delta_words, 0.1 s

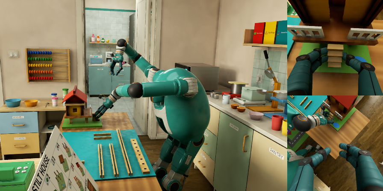R -208 252 1919, -19 93 -32, -82 2 57, 21, tips 0 -20 146, 12 18 146, -12 18 147. L -312 518 1700, -69 71 -15, -20 1 98, 30, tips 0 24 145, 12 -24 146, -12 -23 146. Base. Camera 578, 1 21 98, 100 -3 0

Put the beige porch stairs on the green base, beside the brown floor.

R right 0 close 1t500500500i500500500m500500500 L left 1 down 1 tipright 1 close 16t500495499i500504499m500504499 B500500500
